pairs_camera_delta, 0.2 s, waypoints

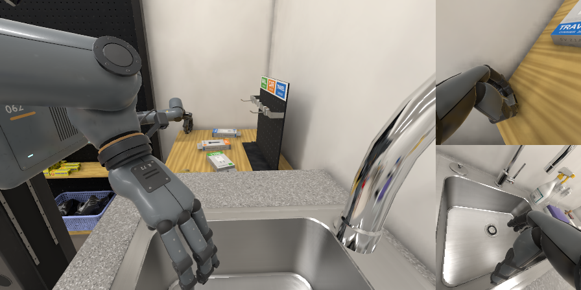R -61 144 289, 0 92 40, 79 24 -56, 96, tips 17 -13 122, 29 106 123, 6 107 125, -18 107 121. L -195 -93 1269, -6 88 48, -33 43 -84, 24, tips 16 -26 123, 25 -66 124, 6 -68 124, -14 -61 121. Base. Camera 440, 0 -92 -40

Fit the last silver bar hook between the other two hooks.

L: position x=+0 y=-1 z=-1 grip=-14 thumb thumb_x=+1 thumb_y=-9 thumb_z=-2 index index_x=+0 index_y=+6 index_z=-1 middle middle_x=+0 middle_y=+2 middle_z=-1 ring ring_x=+0 ring_y=+0 ring_z=+0 | base forward=+0 left=+0 turn_left=+0.0
